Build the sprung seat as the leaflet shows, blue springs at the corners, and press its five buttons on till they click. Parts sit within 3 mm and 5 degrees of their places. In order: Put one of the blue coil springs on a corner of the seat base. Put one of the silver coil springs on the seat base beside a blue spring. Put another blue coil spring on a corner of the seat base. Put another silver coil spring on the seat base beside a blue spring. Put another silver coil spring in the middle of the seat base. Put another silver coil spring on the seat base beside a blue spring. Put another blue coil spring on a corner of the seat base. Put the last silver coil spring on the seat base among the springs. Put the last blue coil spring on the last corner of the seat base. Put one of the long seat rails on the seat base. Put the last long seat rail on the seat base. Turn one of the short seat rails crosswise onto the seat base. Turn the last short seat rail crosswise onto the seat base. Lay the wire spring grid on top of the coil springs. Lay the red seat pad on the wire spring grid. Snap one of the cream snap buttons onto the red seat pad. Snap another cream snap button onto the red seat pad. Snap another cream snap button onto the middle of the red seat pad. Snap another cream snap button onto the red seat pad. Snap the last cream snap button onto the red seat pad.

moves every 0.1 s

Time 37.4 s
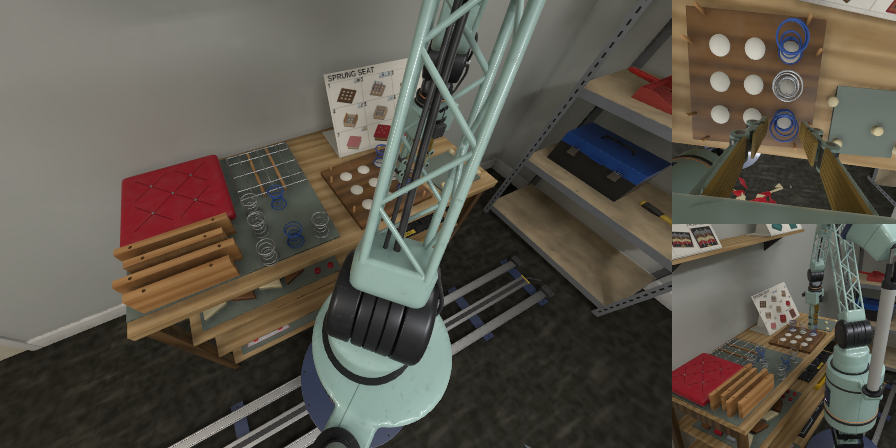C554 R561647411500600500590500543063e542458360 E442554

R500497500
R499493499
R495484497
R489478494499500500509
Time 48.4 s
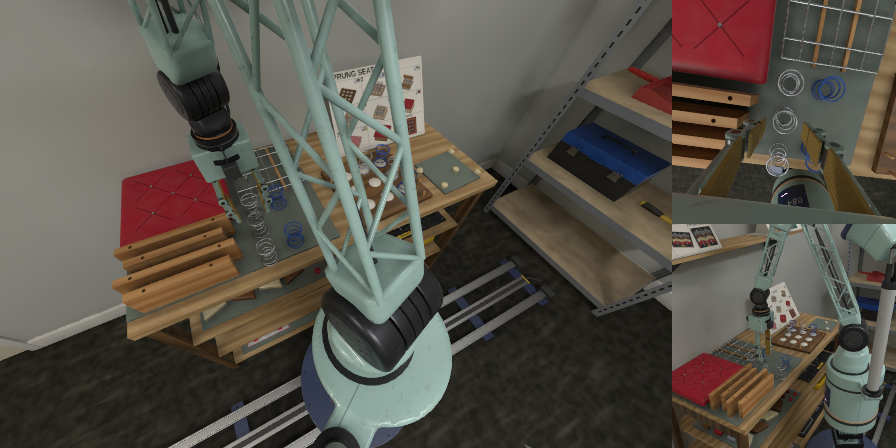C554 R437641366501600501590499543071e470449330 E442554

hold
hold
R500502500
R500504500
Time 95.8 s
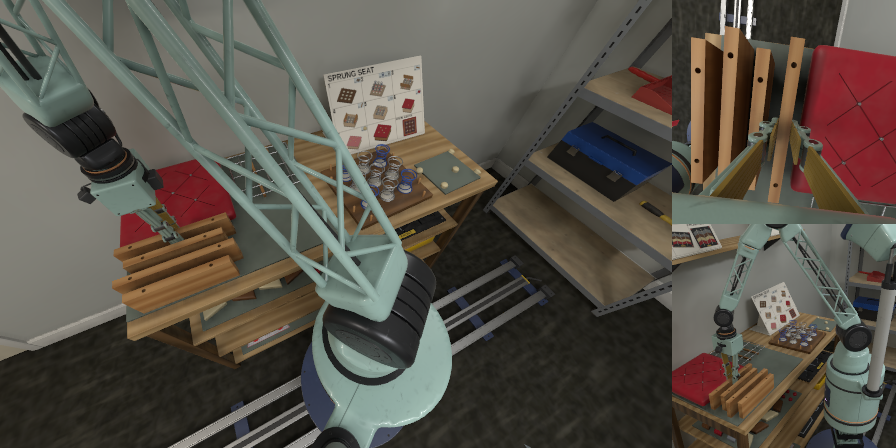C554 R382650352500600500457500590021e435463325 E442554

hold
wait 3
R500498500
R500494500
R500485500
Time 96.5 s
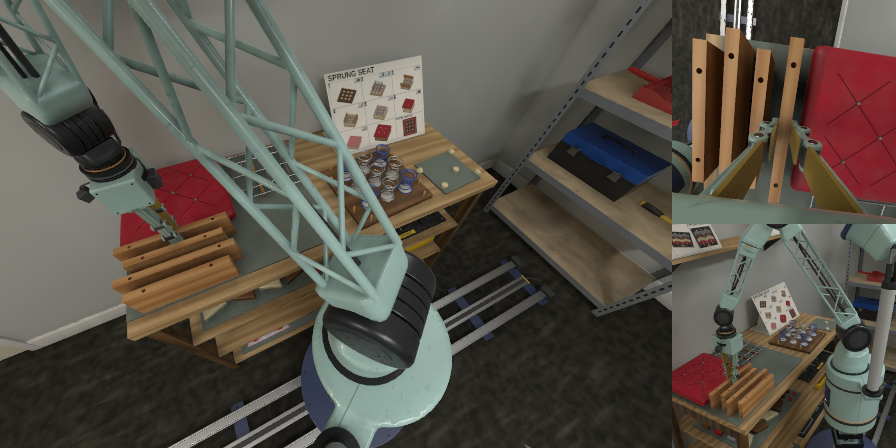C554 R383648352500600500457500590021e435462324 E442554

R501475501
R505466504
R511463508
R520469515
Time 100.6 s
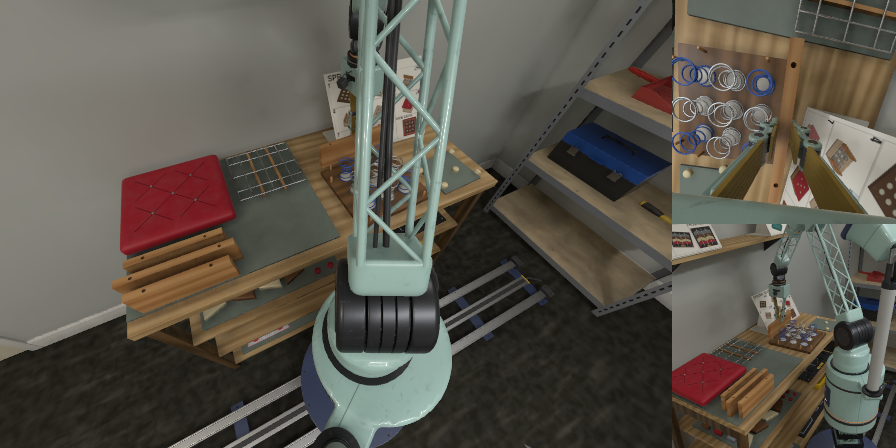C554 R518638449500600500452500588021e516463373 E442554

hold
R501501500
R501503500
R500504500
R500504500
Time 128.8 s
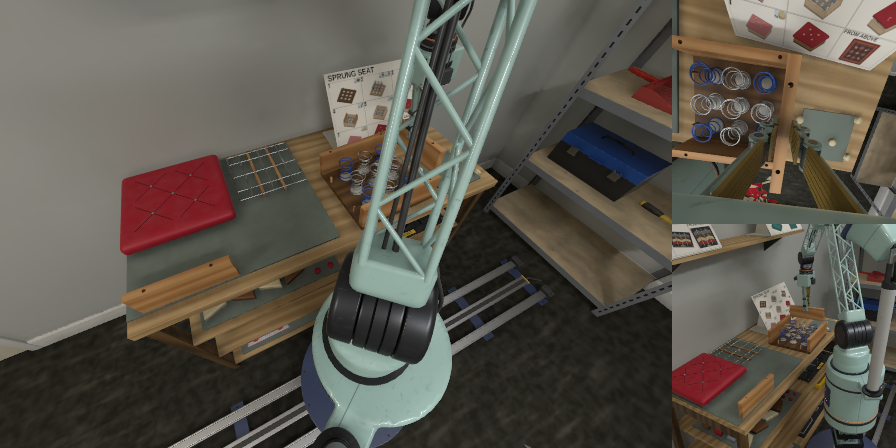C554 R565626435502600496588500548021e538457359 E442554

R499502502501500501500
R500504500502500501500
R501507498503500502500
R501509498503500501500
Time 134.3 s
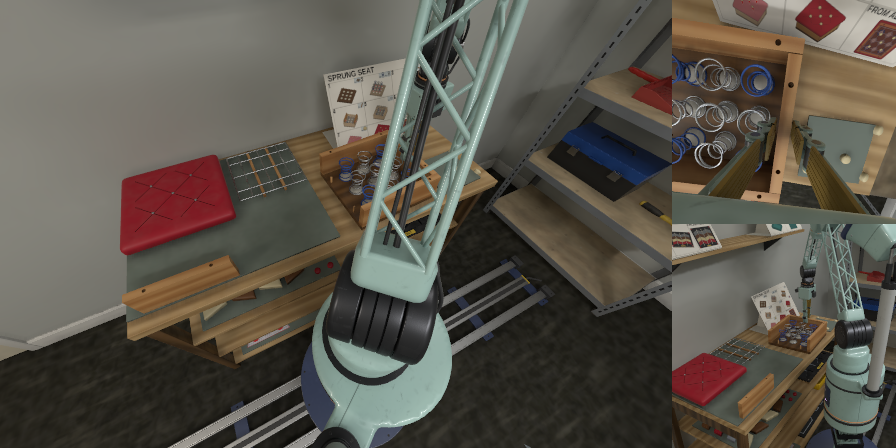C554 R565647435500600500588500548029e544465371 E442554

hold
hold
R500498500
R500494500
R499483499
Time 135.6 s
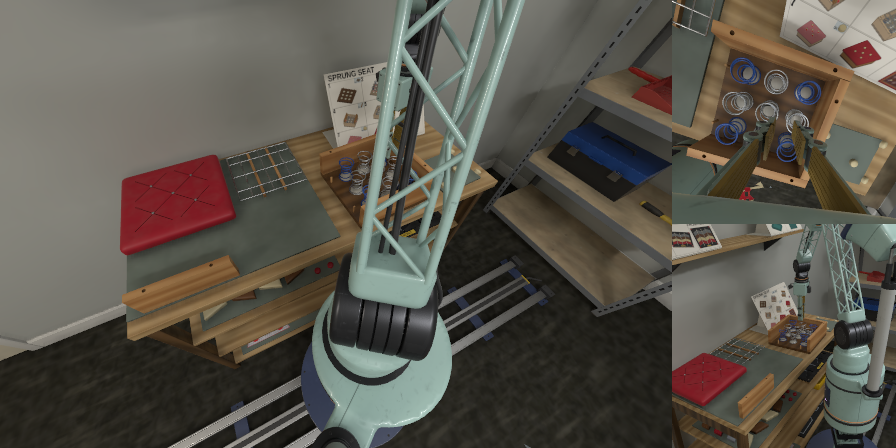C554 R544632423502600501578498562033e528452353 E442554

R453501471499488502500
R452500471499488502500
R453500470499489502500
R453501470498489502500
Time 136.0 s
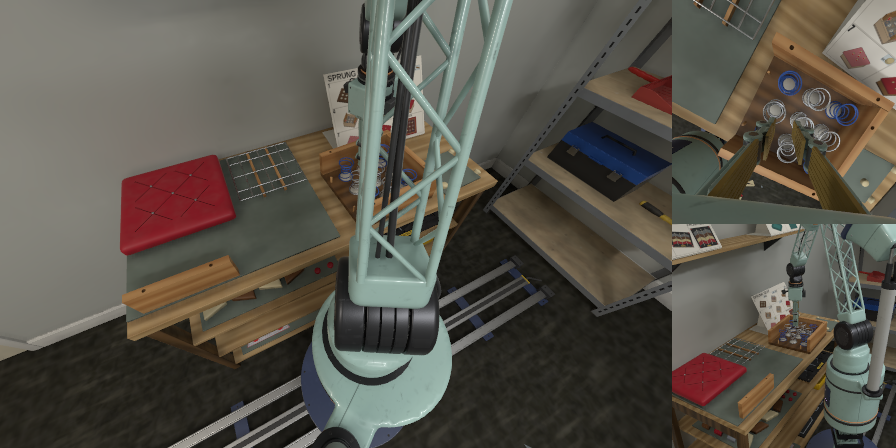C554 R521632409502600501565498576033e517448345 E442554

R454501470498488502500
R454501470498488503500
R453501469498488503500
R454501470499488503500
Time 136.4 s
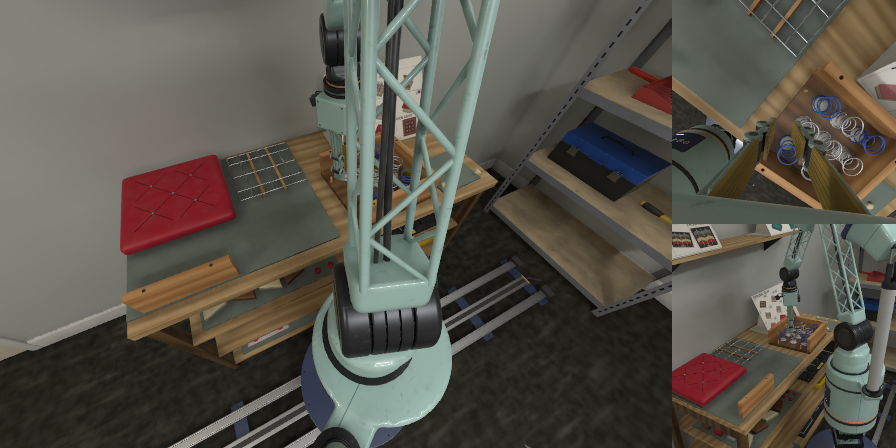C554 R501633397502600501550498587033e507446338 E442554

R454501469499488503500
R455501467498488503500
R454501468498488503500
R456500468498489503500
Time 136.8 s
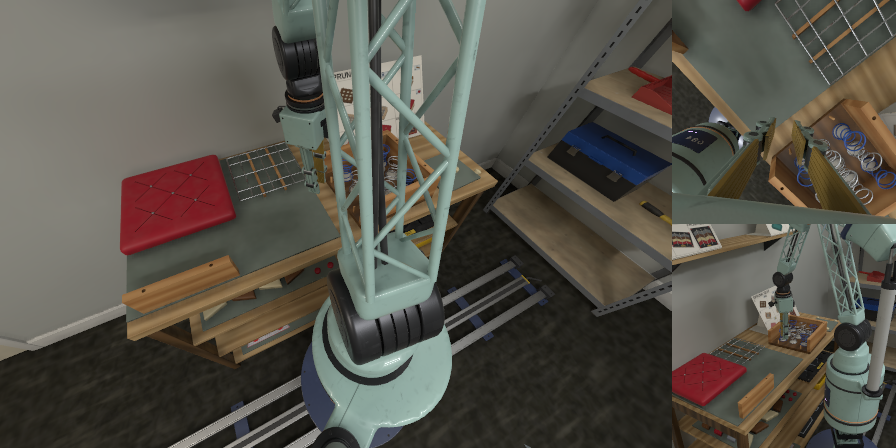C554 R482633384503600502534497594033e498444330 E442554

R457500468498489503500
R458502468497489503500
R458501468497488503500
R458501468497489503500
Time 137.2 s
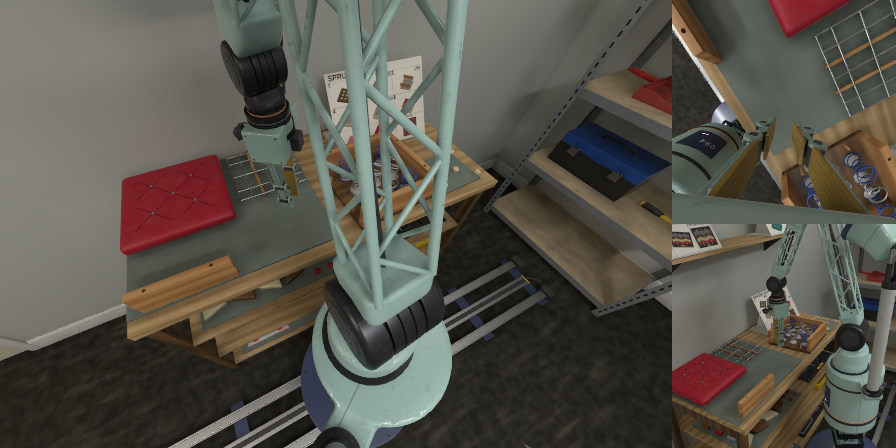C554 R463633371503600502518497598033e489443323 E442554

R458501466497489503500
R459501466497489503500
R459501466497488503500
R459501466497489503500
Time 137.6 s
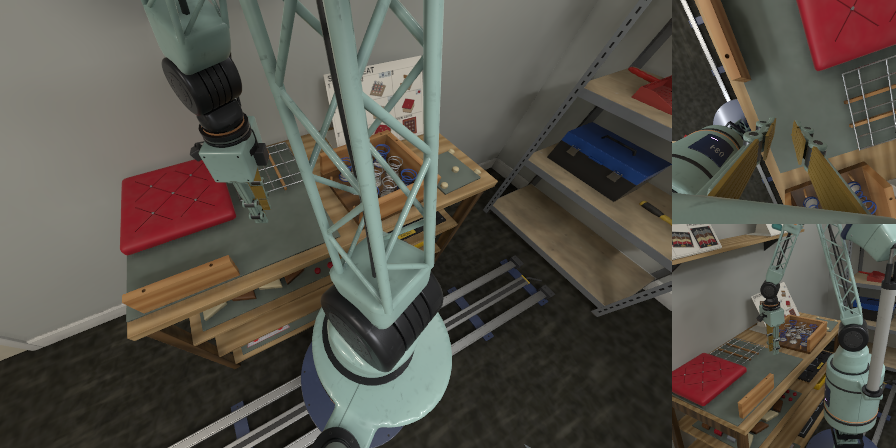C554 R445633357503600502501498600033e481443317 E442554

R459501466497489503500
R459501465497489503500
R458501464497488503500
R458501464497488502500
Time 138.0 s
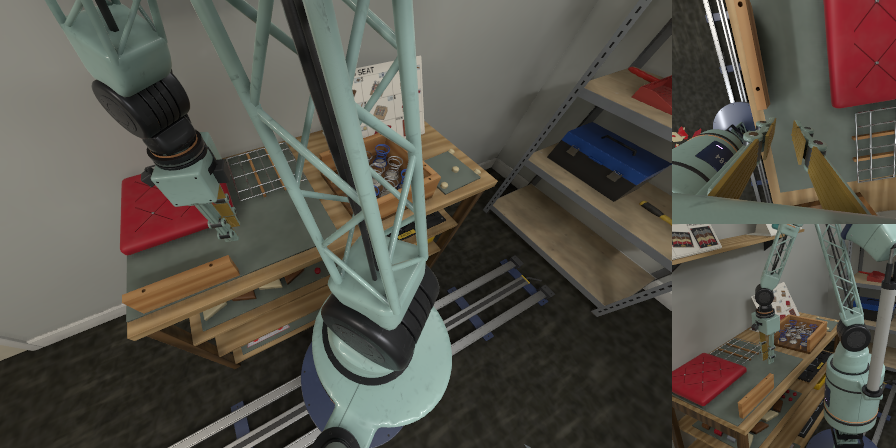C554 R430633344502600503487497599033e472444310 E442554

R458501463497488502500
R457501463496488502500
R458502463496488502500
R461503466497489502500
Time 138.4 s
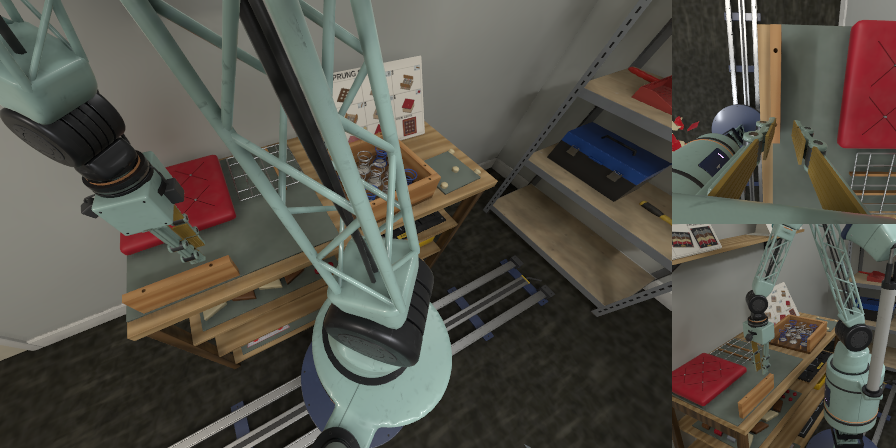C554 R412633329502600503469498595033e462446304 E442554

R467506471497491502500
R476509478497494502500
R485512488497496502500
R493510494
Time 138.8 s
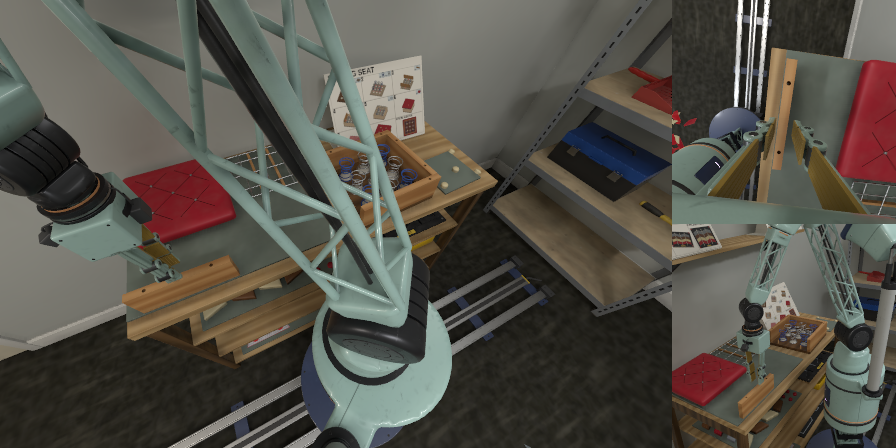C554 R399636318502600502457499590033e453449301 E442554

R498507498
R500503499
hold
hold
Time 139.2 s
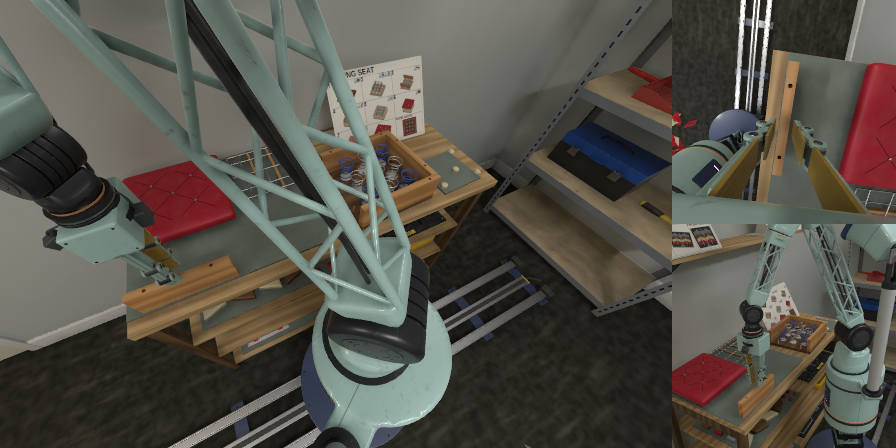C554 R398638317500600500457500590033e451450301 E442554

hold
R500502500
R500505500
R499512500
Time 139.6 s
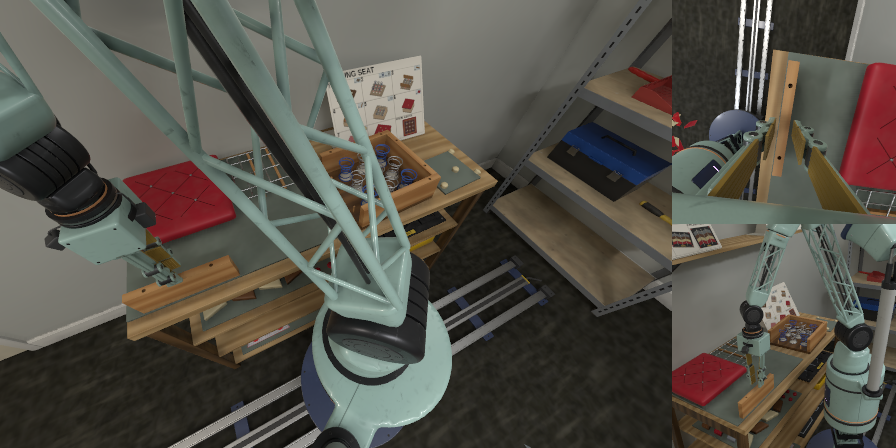C554 R398639317500600500457500590033e451450302 E442554

R499518500
R500522500
R500520500
R500514500
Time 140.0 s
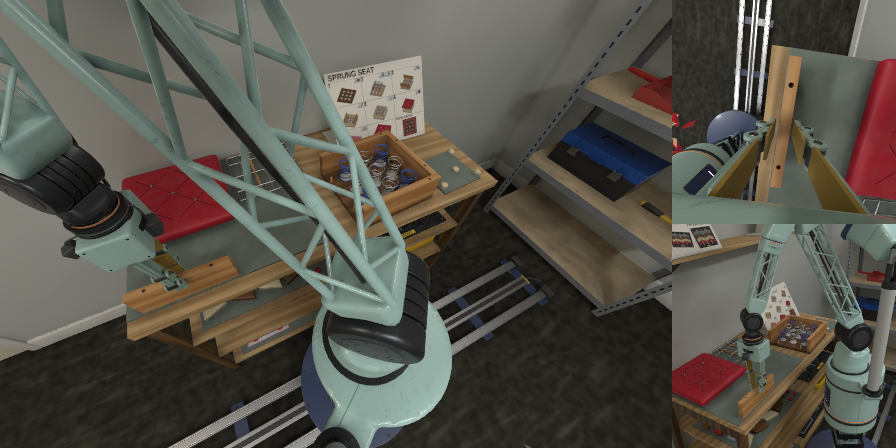C554 R398648318501600500457500590033e442454304 E442554

R500507500
R501502500
hold
hold
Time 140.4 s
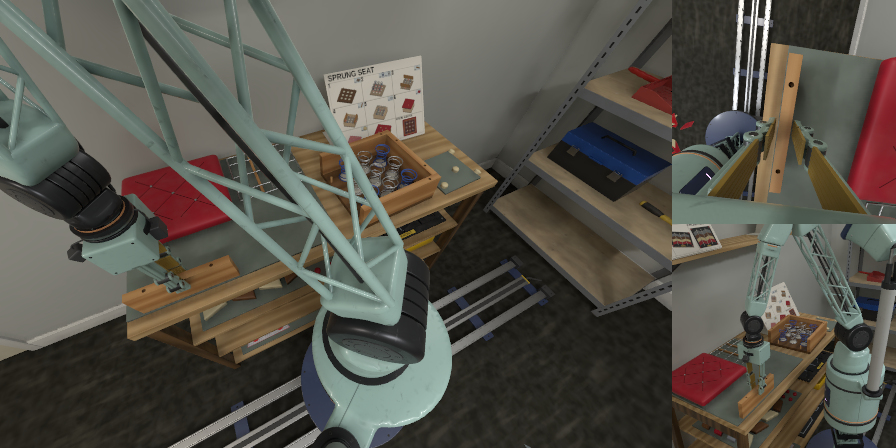C554 R398650318500600500457500590033e440455305 E442554

R500500500500501500476
hold
hold
hold
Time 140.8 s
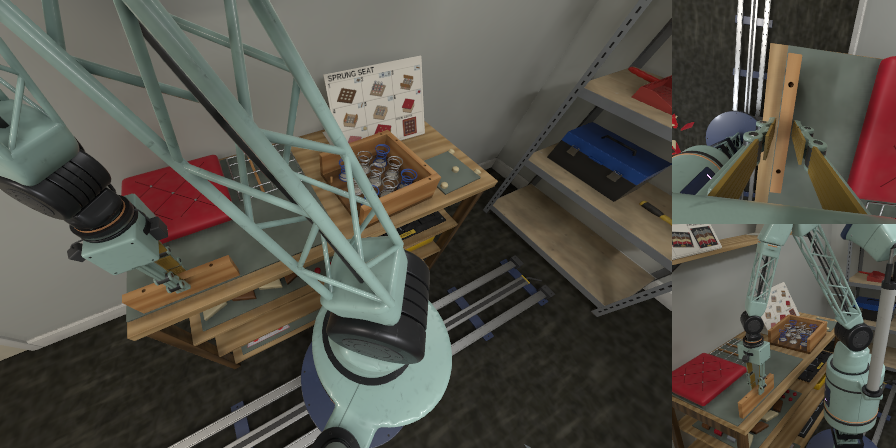C554 R398650318500600500458500591033e440455305 E442554

hold
hold
hold
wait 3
R500498500
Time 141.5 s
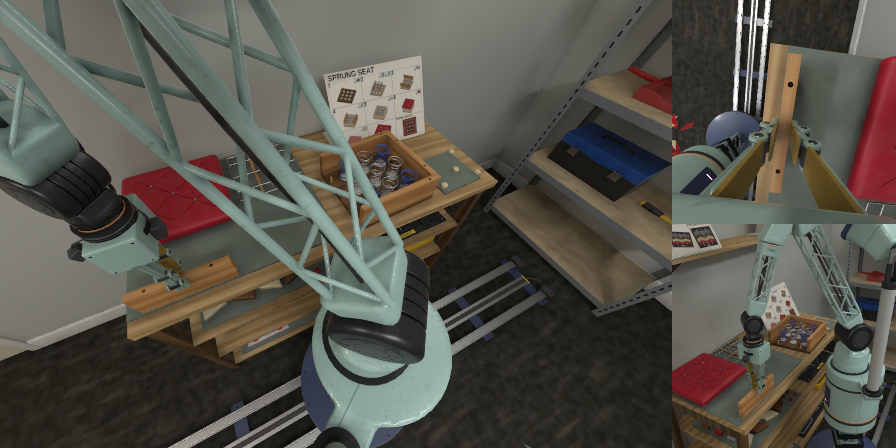C554 R398650318500600500458500591021e440455305 E442554

R500495500
R503488502
R506481505500502500500
R514475511500506500500
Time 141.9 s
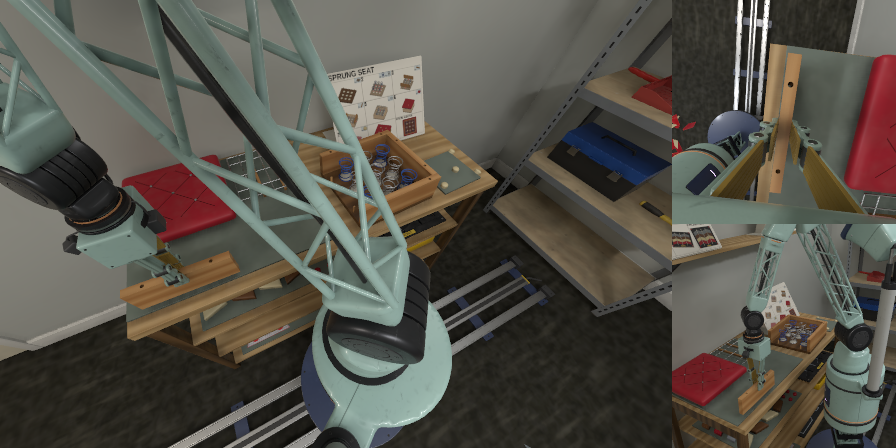C554 R400645319500600500459500591021e445453304 E442554

R522476518500509500500
R532481526500513500500
R537486532501516499500
R542490534501517498500
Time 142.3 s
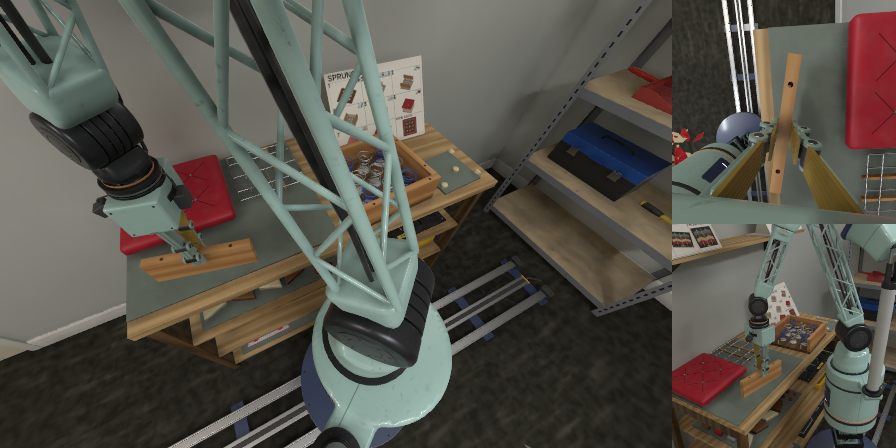C554 R412637329499600499476501597021e461447307 E442554

R543491535501517497500
R543491535502518497500
R543491535502518497500
R543491534502517496500
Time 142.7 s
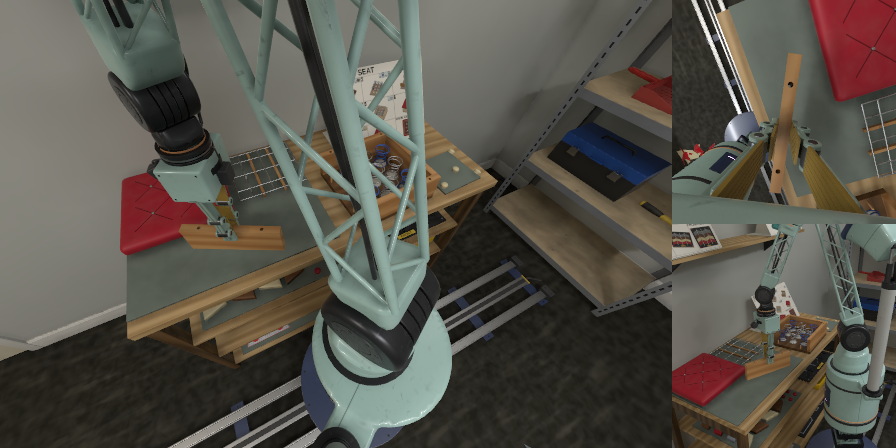C554 R433633345498600498506502600021e475444313 E442554

R542492534502517496500
R540492533503517496500
R540492533503517496500
R540491532502516496500
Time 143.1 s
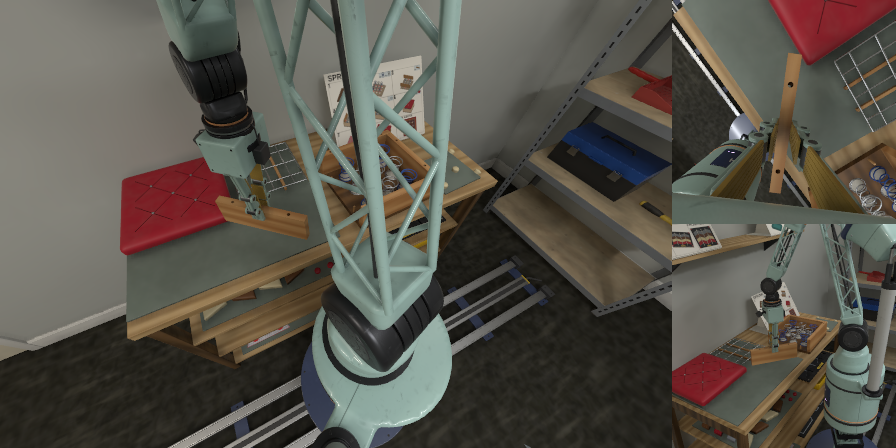C554 R450629359499600498531502595021e486442316 E442554

R539492533502516497500
R540492533501516497500
R541492533501516496500
R541491534502517496500
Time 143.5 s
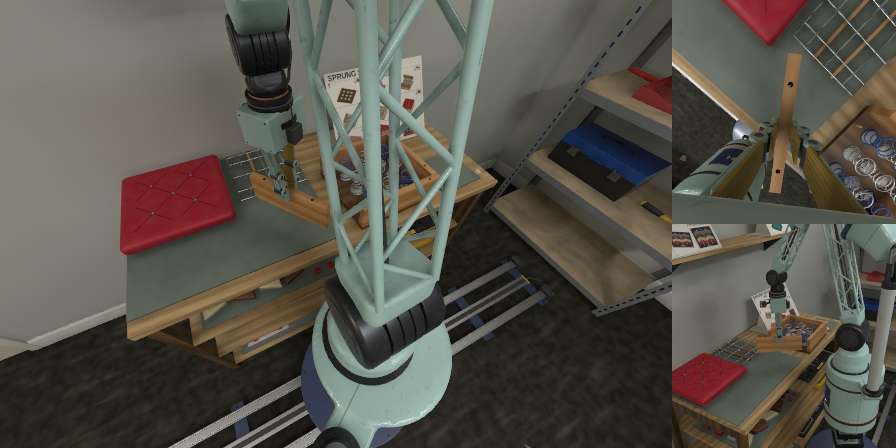C554 R467626373499600496553504585021e495441319 E442554

R541491534502517496500
R542491533501517496500
R542492535501517496500
R542492535501517496500
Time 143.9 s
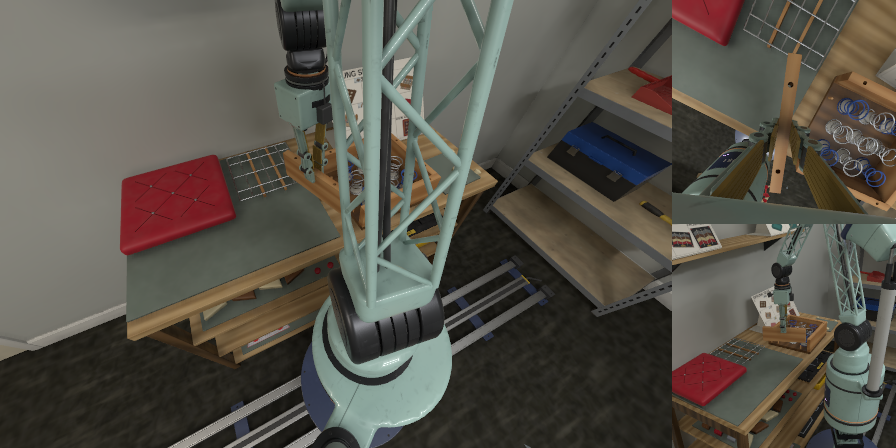C554 R485622387499600496573503569021e503441324 E442554

R542492536501517496500
R539494533501516496500
R533498527501513496500
R525502520502510496500
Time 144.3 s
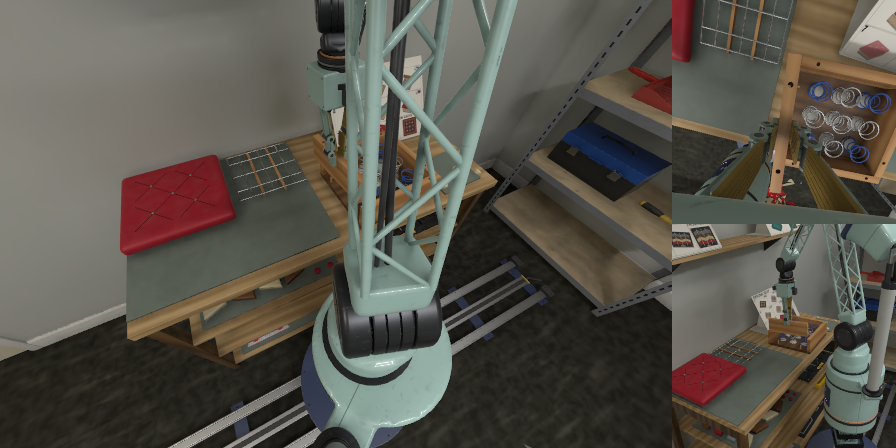C554 R501621399500600495586503551021e508443330 E442554

R515504513502506497500
R507505507501503498500
R502504503
hold
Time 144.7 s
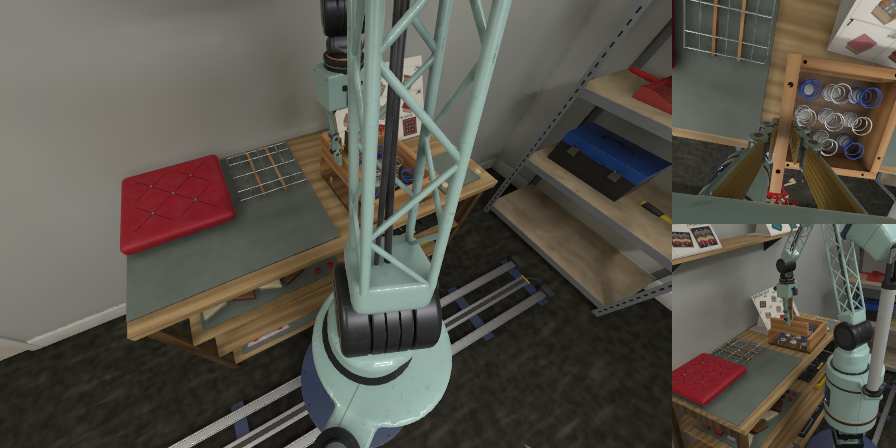C554 R504623402502600496588500547021e509444334 E442554

R500500500
hold
hold
hold
R500500500
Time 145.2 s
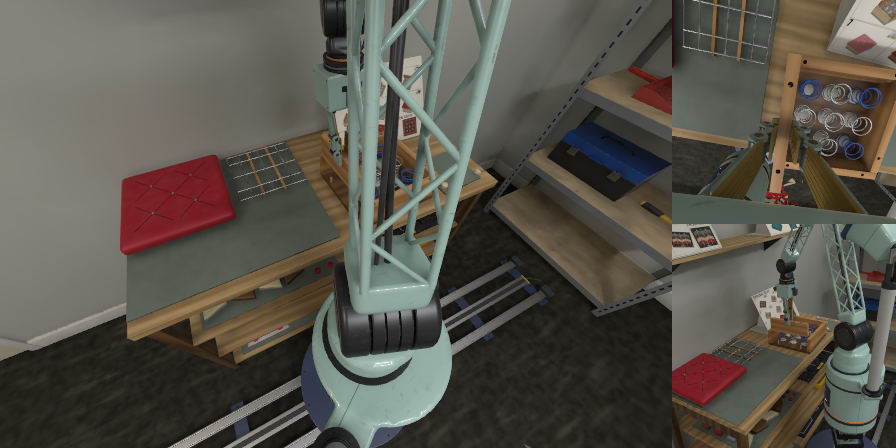C554 R504623402502600496588500547021e509444334 E442554

R500503499
R500505500
R500506500
R499504502
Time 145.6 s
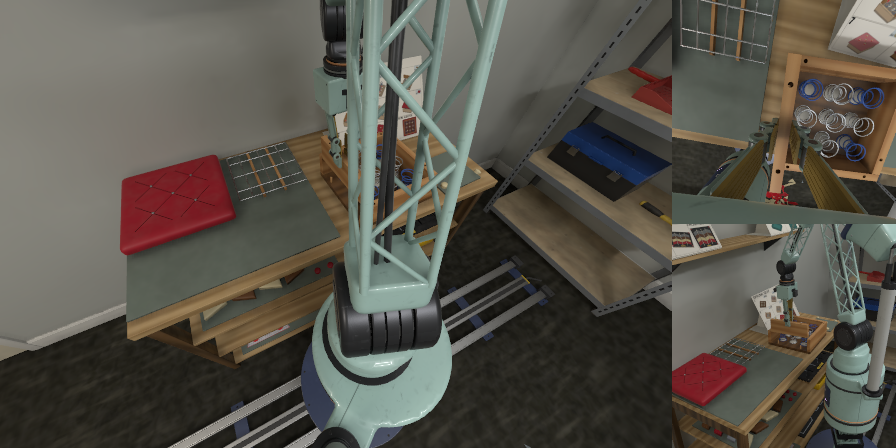C554 R504625402502600496588500547021e509445336 E442554

R499502503501500500500
R499502502502500501500
R500504500
R501506498502500501500
